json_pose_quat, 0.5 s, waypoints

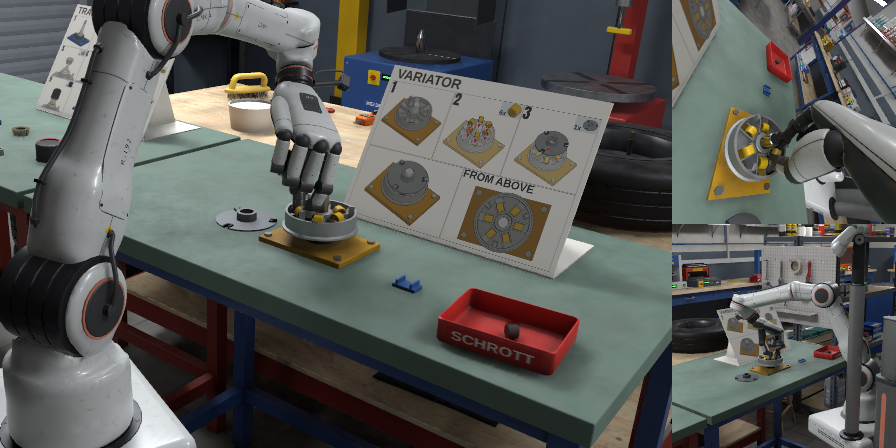R 492 172 936, -24 2 -97, -12 -99 1, 0, tips 32 54 176, 31 85 177, 8 57 91, -14 57 93, -30 55 85. Base. Camera -172 -873 1376, 54 76 -36, 83 -56 6
{"arm": {"position": [0.492, 0.172, 0.936], "rotation": [0.001, -0.990, 0.062, 0.123], "gripper": 0.000, "thumb": [0.032, 0.054, 0.176], "index": [0.031, 0.085, 0.177], "middle": [0.008, 0.057, 0.091], "ring": [-0.014, 0.057, 0.093], "little": [-0.030, 0.055, 0.085]}, "base": [0.000, 0.000, 0.000]}

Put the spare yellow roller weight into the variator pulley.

{"arm": {"position": [0.491, 0.172, 0.934], "gripper": 0.001, "thumb": [0.032, 0.048, 0.176], "index": [0.031, 0.089, 0.177], "ring": [-0.014, 0.058, 0.093], "little": [-0.030, 0.055, 0.084]}}
